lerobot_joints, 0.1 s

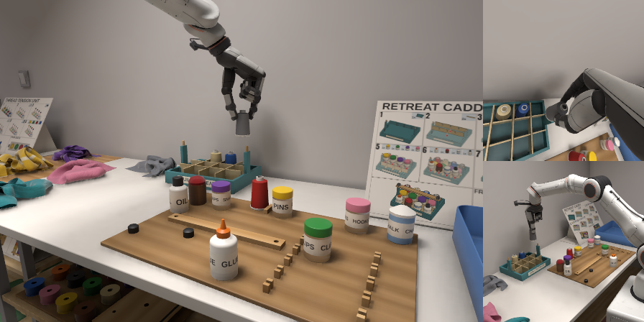R joints 12 46 57 -38 55 26, 851 -208 225, -1 0 -100, 76 -65 -1, 18, tips 21 39 176, 21 93 178, 10 64 89, -15 60 80, -31 59 73. Torso joints 511. Base. Camera -17 -573 298, 89 38 -23, 39 -92 -1
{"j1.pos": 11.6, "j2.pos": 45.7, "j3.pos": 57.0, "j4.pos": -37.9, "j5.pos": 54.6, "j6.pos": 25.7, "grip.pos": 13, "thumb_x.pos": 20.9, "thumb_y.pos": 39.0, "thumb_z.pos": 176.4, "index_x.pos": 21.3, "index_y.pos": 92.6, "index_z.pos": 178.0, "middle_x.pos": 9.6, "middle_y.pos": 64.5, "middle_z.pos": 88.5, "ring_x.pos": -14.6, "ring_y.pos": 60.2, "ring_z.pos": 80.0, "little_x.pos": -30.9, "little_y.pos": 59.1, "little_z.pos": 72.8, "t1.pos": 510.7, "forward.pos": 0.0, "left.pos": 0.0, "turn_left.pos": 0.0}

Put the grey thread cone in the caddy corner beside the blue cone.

{"j1.pos": 10.4, "j2.pos": 53.4, "j3.pos": 43.1, "j4.pos": -40.2, "j5.pos": 62.3, "j6.pos": 23.5, "grip.pos": 2, "thumb_x.pos": 22.6, "thumb_y.pos": 57.5, "thumb_z.pos": 172.2, "index_x.pos": 24.0, "index_y.pos": 75.0, "index_z.pos": 173.0, "middle_x.pos": 9.6, "middle_y.pos": 64.5, "middle_z.pos": 88.5, "ring_x.pos": -14.9, "ring_y.pos": 60.7, "ring_z.pos": 79.7, "little_x.pos": -30.2, "little_y.pos": 59.0, "little_z.pos": 72.7, "t1.pos": 510.7, "forward.pos": -0.1, "left.pos": -0.2, "turn_left.pos": 0.0}
